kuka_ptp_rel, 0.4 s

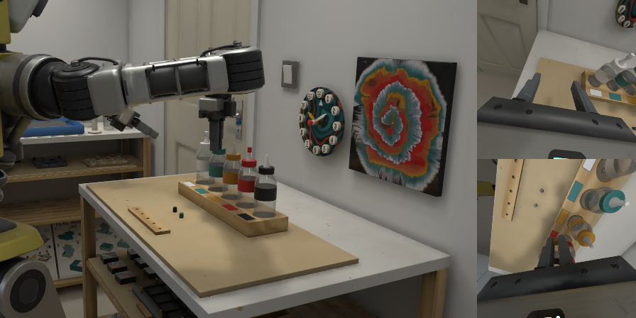R joints 107 57 -102 101 -80 91 127, 443 -279 193, -1 0 -100, 99 10 -1, 10. L joints 94 34 -106 100 42 -36 64, 589 40 173, 70 -43 -57, -52 -85 1, 61. Torso joints 435. Base. Camera -697 -956 448, 86 46 -21, 48 -88 3

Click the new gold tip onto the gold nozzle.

R: PTP_REL {A1 -0.04, A2 -7.44, A3 1.68, A4 -16.80, A5 0.98, A6 3.27, A7 -9.07}
R: GRIP(0.0)
L: PTP_REL {A1 0.02, A2 0.05, A3 0.03, A4 0.12, A5 -0.07, A6 -0.08, A7 0.06}
